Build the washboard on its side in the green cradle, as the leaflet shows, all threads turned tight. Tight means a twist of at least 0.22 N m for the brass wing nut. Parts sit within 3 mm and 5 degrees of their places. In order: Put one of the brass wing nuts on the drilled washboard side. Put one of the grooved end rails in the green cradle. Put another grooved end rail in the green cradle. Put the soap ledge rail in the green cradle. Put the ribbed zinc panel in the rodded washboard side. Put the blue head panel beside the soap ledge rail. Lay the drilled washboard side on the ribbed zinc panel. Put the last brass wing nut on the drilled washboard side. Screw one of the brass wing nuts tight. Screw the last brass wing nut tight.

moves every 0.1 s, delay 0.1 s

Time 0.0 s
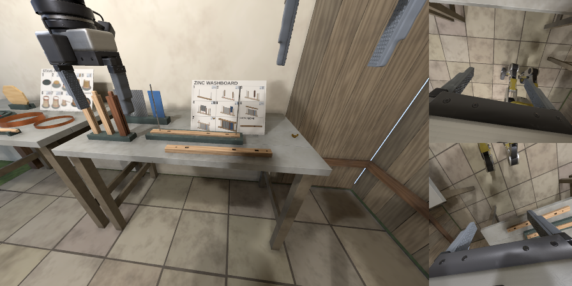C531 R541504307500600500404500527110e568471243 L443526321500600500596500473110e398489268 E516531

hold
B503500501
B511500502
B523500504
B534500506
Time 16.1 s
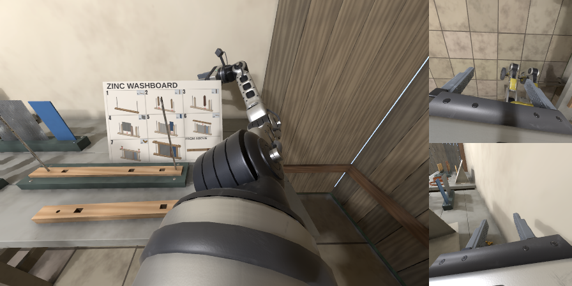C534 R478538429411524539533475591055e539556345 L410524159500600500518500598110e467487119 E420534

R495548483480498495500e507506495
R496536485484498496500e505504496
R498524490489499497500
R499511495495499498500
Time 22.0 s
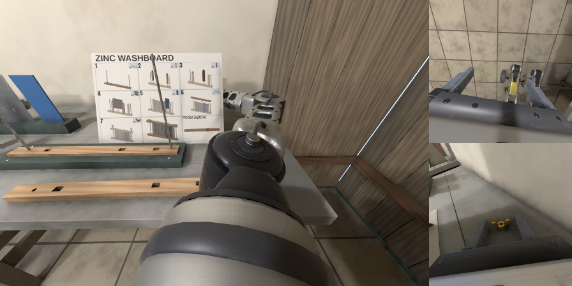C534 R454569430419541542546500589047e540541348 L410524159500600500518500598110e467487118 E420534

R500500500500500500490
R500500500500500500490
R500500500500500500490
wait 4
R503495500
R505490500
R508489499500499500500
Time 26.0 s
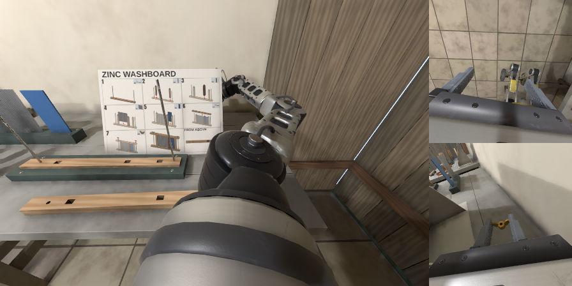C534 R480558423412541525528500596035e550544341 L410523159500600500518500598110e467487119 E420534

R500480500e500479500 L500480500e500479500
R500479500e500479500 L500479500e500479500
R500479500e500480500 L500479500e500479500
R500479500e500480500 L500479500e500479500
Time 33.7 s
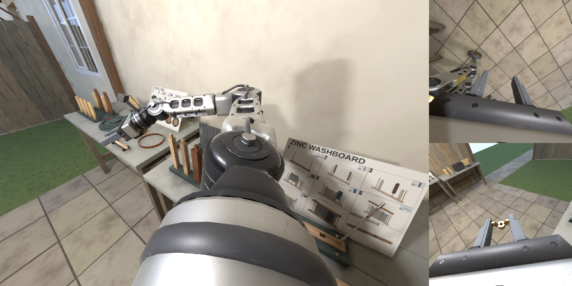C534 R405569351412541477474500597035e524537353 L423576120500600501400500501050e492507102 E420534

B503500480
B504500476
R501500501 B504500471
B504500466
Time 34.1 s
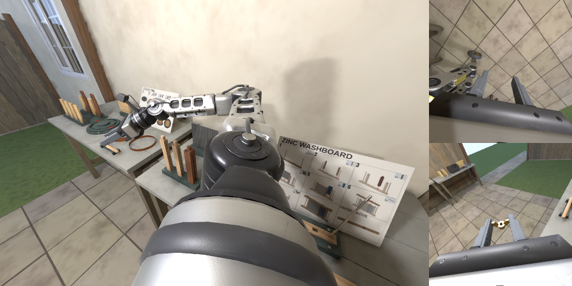C534 R405569351412541477474500597035e524537353 L423576120500600500400500501050e492507102 E420534

L499500501 B505499461
B506499456
B506500452
R500500500 B506500448
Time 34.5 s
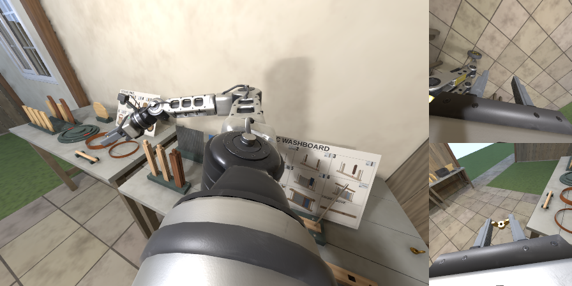C534 R405569351412541477474500597035e523538353 L423576120500600500400500501050e494507102 E420534

B507500444
B507499439
B508499436
B508500433
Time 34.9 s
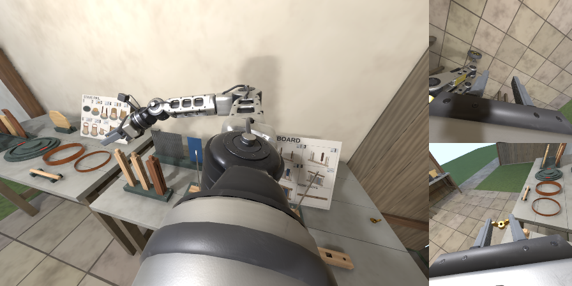C534 R405569351412541477474500597035e522538353 L423576120500600500400500501050e495507102 E420534

B508500429
R501500500 B509499426
R501500501 L500500501 B509499424
B510499422
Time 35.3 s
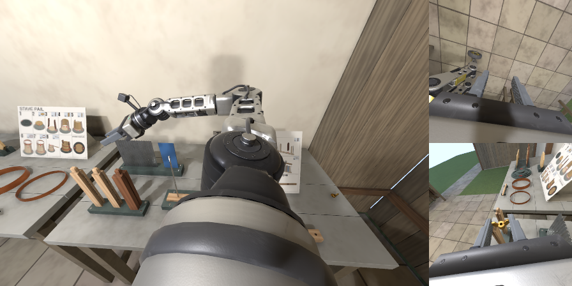C534 R406569351412541477474500597035e522538353 L423576120500600500400500501050e495507102 E420534

B510500419
R500499500500501500500 B510500417
R500500500 B510499415
B510499414
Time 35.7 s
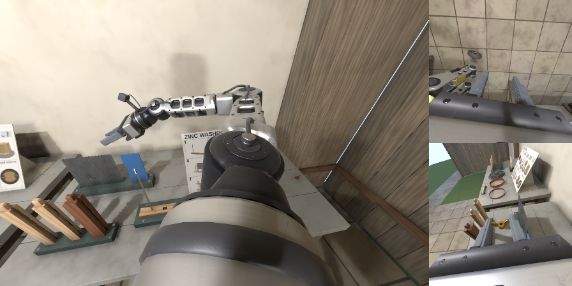C534 R406569351412541477475500597035e522538353 L423576120500600500400500501050e496507102 E420534

B510499414
B511499413
B511499412
B511499412
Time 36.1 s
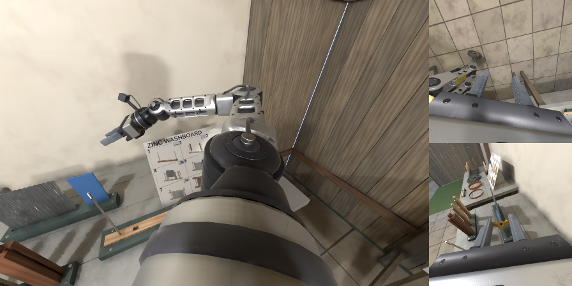C534 R406569351412541477475500597035e521538353 L423576120500600500400500501050e496507102 E420534

B510499413
B510499413
B510499414
B510499415
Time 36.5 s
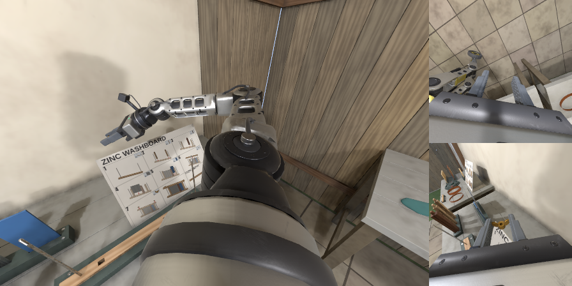C534 R406569351412541477475500597035e521538353 L423576120500600500400500501050e496507102 E420534

B510500417
B510500418
B510499420
B510499422
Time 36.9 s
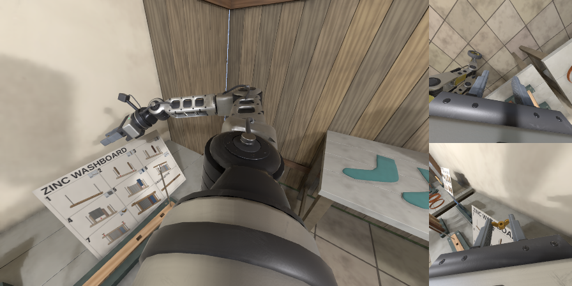C534 R406569351412541477475500597035e522538353 L423576120500600500400500501050e495507102 E420534

B509499425
B508500428
B508500432
B508500435
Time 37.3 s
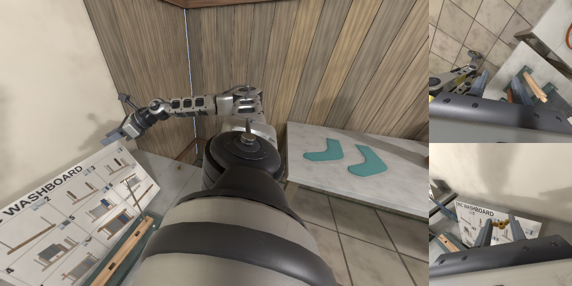C534 R406569351412541477475500597035e522538353 L423576120500600500400500501050e495507102 E420534

R499500500 B508499438
B507499441
B507500446
B506500450
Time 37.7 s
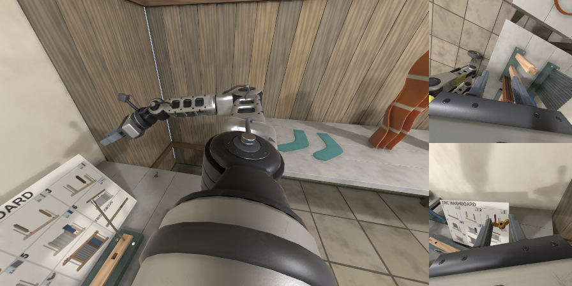C534 R406569351412541477475500597035e523537353 L423576120500600500400500501050e494507102 E420534

L500500499 B505500455
B505500459
R500500499 B505500463
R499500499 L500500499 B504500468
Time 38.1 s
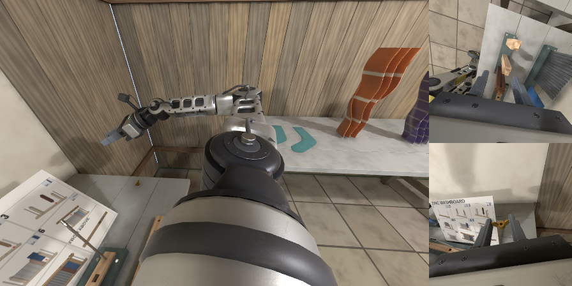C534 R406569351412541477475500597035e525537353 L423576120500600500400500501050e491507102 E420534

B503500473
B502500479
B502500484
R499500499500499500500 L501500499 B502500489
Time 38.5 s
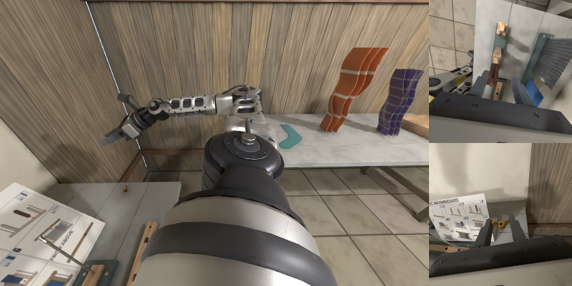C534 R405569351412541477475500597035e525537353 L423576120500600500400500501050e491507102 E420534

B501500493
hold
hold
hold
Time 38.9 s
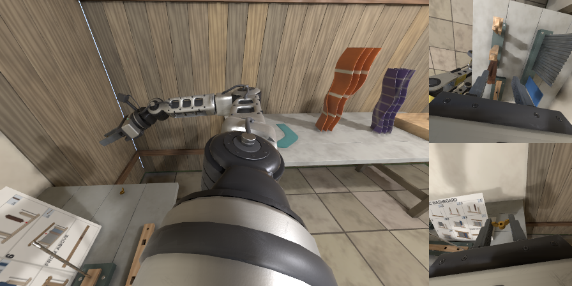C534 R405569351412541476474500597035e524537353 L423576120500600500400500501050e492507102 E420534

hold
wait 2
E505501
E520502
E545505
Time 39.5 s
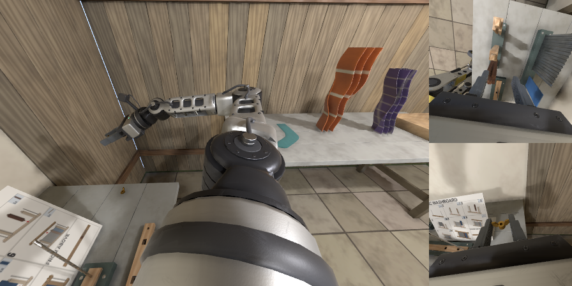C534 R406569352412541477475500597035e526537353 L422576121500600500400500502050e490507102 E421534

E575507
E603510
E628513
E648515
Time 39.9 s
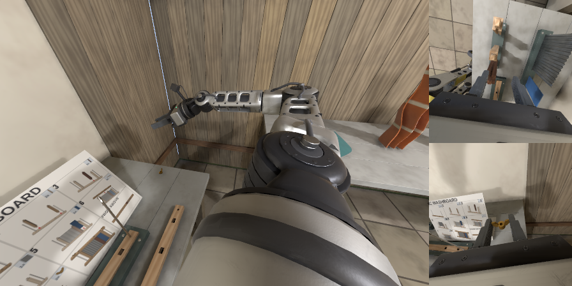C536 R463568379410541513515500599035e573536333 L388575160500600500408500540050e444506116 E444537

E662516
E668517
E667517
E659516
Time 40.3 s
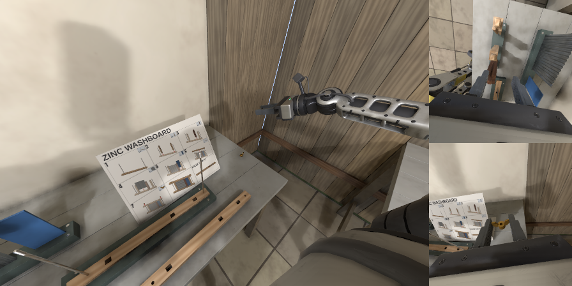C540 R558566373434541563569500572035e622535272 L370573237500600500448500586050e391504169 E479540

E645514
E624512
E597509
E566506
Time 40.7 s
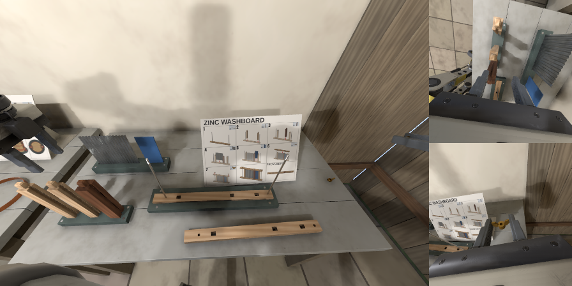C543 R632565314482541589598500519035e627533195 L401572311500600500507500600050e379503243 E514544

hold
hold
hold
hold
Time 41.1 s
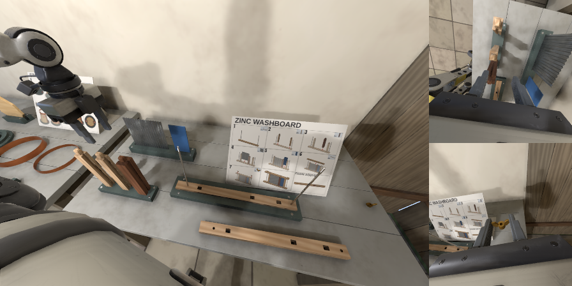C544 R645565290498541591600500502035e619533174 L417571327500600500524500597050e383503264 E524545

hold
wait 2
L495506496500499500500
L489514492500498500500
L484522489500497500500
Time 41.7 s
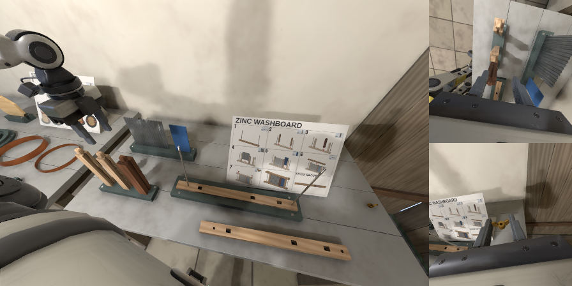C544 R645565290498541591600500502035e619533173 L415573326500600500523500597050e383502264 E524545

L483528488500497500500
L488531491500498500500
L494532496
L498533499500499500500
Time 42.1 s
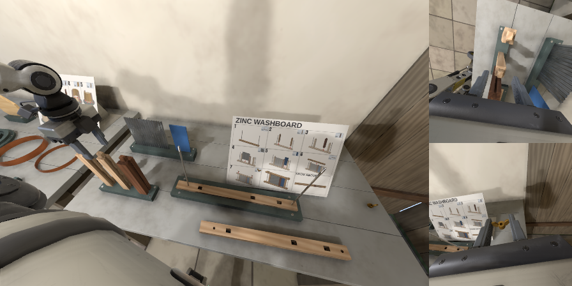C544 R645565290498541591600500502035e619533174 L409587322501600500520500598050e383502262 E524545

L500532500
L500527500
L500521500
L500511500
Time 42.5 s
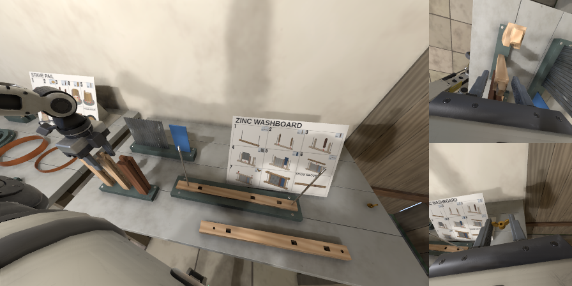C544 R645565290498541591600500502035e619533173 L409599322501600500519500598050e383506266 E524545

hold
hold
L500500500500500500460
L500500500500500500460
L500500500500500500460
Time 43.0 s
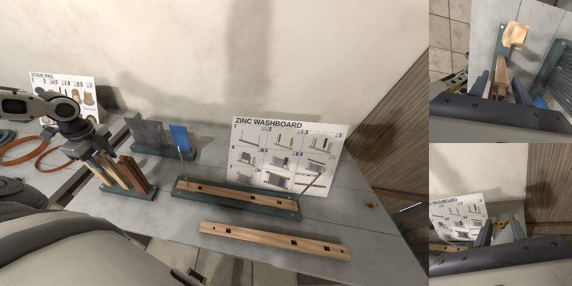C544 R645565290498541591600500502035e619533174 L409600322501600500519500598049e382506267 E524545

L500500500500500500477
hold
hold
L500491500
L500482500
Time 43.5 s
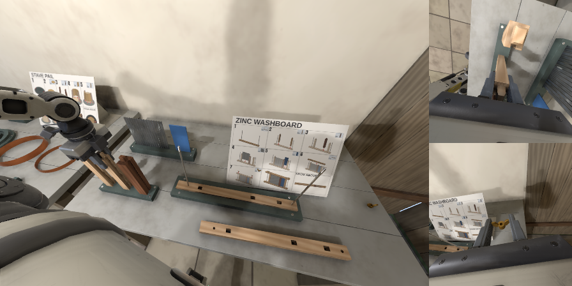C544 R645565290498541591600500502035e619533173 L409599322501600500519500598024e383506266 E524545

L501476501
L502476503500502500500
L506481511500505500500
L512487520500509500500
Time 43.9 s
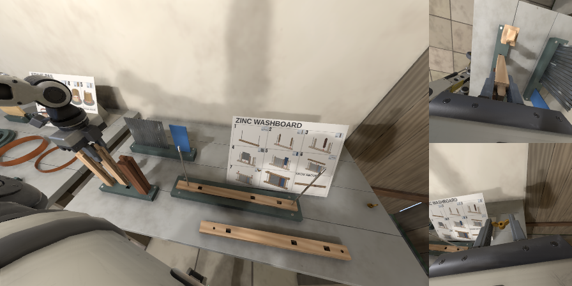C544 R645565290498541591600500502035e619533174 L410590323501600500521500598024e383503264 E524545

L520492531500515501500
L527495538500521501500
L534498533500525500500
L539499522501527499500
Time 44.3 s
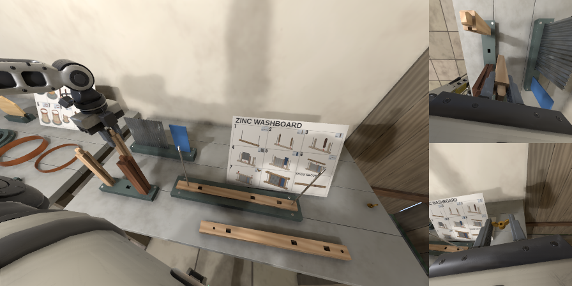C544 R645565290498541591600500502035e619533173 L422587337500600499549501587024e383519278 E524545

L544499508501528500500
L549499499501530500500
L551500495500532500500
L551500494500532500500e525544530
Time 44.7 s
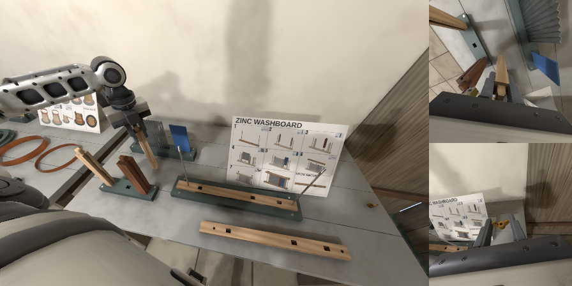C544 R645565290498541591600500502035e619533173 L439586339500600500578500562024e386534288 E524545

L551500493500531500500e529535530
L551500493500531500500e532526530
L551500493500532499500e533516529
L551499493500531499500e533503529
